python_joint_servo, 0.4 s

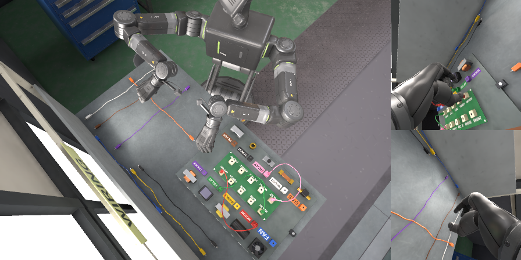R joints 124 52 -104 120 68 -106 76, 468 -304 161, -16 -36 -92, 92 -39 -1, 16, tips 15 25 124, 15 69 126, 6 43 74, -10 40 66, -21 39 60. L joints 100 22 -77 95 52 -91 36, 592 62 161, 15 36 -92, -91 41 1, 16, tips 15 -25 124, 15 -69 126, 6 -44 74, -10 -40 66, -22 -39 60. Torso joints 192. Base. Camera 864 122 1169, -31 -14 -94, -38 93 -1
right.servo_j([2.170, 0.911, -1.812, 2.099, 1.182, -1.855, 1.327])
right.gripper.move(0.016)
right.move_thumb(0.015, 0.025, 0.124)
right.move_index(0.015, 0.069, 0.126)
right.move_middle(0.006, 0.043, 0.074)
right.move_ring(-0.010, 0.040, 0.066)
right.move_little(-0.021, 0.039, 0.060)
left.servo_j([1.752, 0.383, -1.346, 1.659, 0.903, -1.593, 0.629])
left.gripper.move(0.016)
left.move_thumb(0.015, -0.025, 0.124)
left.move_index(0.015, -0.069, 0.126)
left.move_middle(0.006, -0.044, 0.074)
left.move_ring(-0.010, -0.040, 0.066)
left.move_little(-0.022, -0.039, 0.060)
torso.move(0.192)
base.move(0.000, 0.000, 0.000)

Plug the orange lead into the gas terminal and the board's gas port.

right.servo_j([2.280, 1.110, -2.025, 2.267, 1.033, -1.949, 1.158])
right.move_index(0.015, 0.069, 0.125)
right.move_middle(0.006, 0.044, 0.073)
left.servo_j([1.795, 0.141, -1.500, 1.640, 0.767, -1.778, 0.732])
left.move_index(0.015, -0.069, 0.125)
left.move_middle(0.006, -0.044, 0.073)
left.move_little(-0.021, -0.039, 0.059)
